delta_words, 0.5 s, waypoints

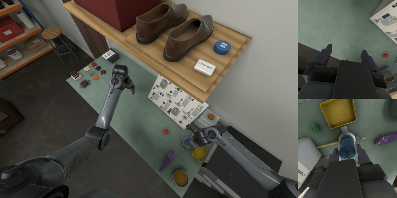R 296 860 87, 0 100 0, -72 0 -70, 57. L -157 727 424, 0 100 0, 93 0 -37, 94. Base. Camera 935, 0 90 44, 100 0 0

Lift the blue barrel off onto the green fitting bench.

R right 0 cw 63 B500500500
